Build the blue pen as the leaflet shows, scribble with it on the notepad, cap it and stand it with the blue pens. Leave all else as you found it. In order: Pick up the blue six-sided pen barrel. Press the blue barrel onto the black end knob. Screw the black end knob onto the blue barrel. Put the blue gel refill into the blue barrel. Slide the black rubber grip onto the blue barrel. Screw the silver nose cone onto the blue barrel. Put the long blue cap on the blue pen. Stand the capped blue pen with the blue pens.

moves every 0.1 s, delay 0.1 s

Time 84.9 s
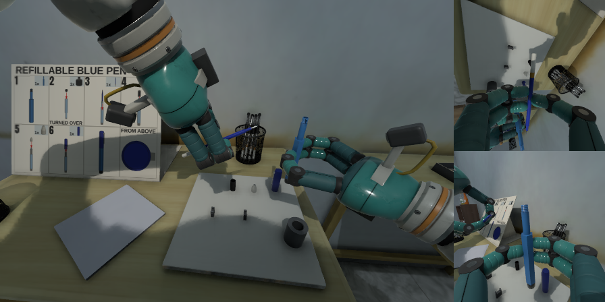C531 R527535309438500578578499562009t500485629i512511629m488511630e608532203 L498528308539582542477465591002t500511629i512492631m488491630e403494284 E506532

R493500501 L506460504508491471500
R493500501 L512464504508492470500
R493499501 L517467504508494470500
R493500500 L523471503507495469500
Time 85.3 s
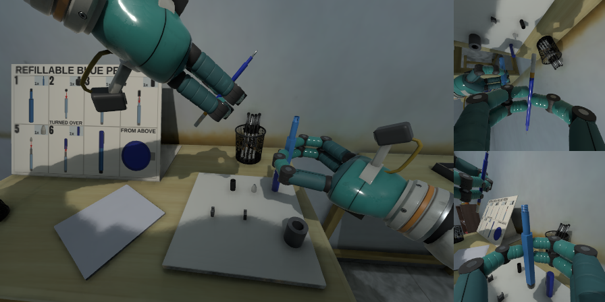C531 R524535309438500578578499562009t500485629i512511629m488511630e606534204 L502511309563554556452470582002t500511629i512492631m488491630e394500275 E506532

R494500500 L526475503506496468500
R494501501 L527478503505498468500
R493500501 L526482502505499470500
R493500501 L524489501504500477500
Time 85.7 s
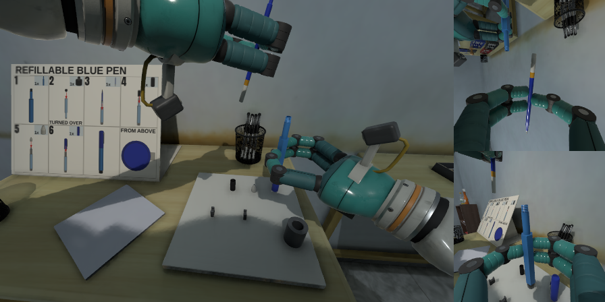C531 R521535310438500578578499562009t500485629i512511629m488511630e603536205 L512499311577517562439490578002t500511629i512492631m488491630e399518266 E506532

R493500500 L521496501502500485500
R493500501 L515503501501500493500
R493500501 L509509500
L505507499500500499500
